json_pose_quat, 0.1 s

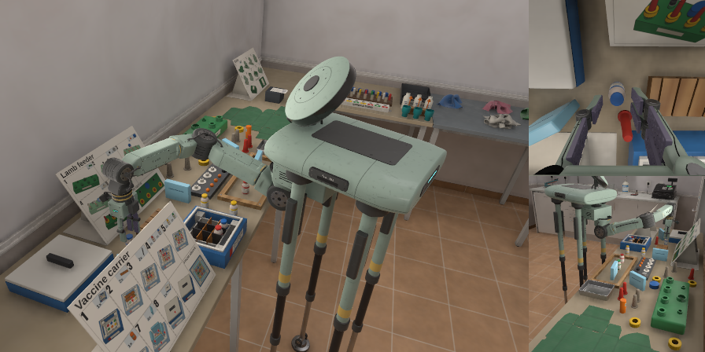R 553 461 84, 0 0 -100, 33 -95 0, 46. Base. Camera -356 994 949, 48 -70 -53, -80 -60 7
{"arm": {"position": [0.553, 0.461, 0.084], "rotation": [0.000, 0.986, 0.165, 0.000], "gripper": 0.046}, "base": [0.000, 0.000, 0.000]}

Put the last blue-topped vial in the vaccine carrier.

{"arm": {"position": [0.553, 0.460, 0.075], "rotation": [0.000, 0.986, 0.165, 0.001], "gripper": 0.015}}
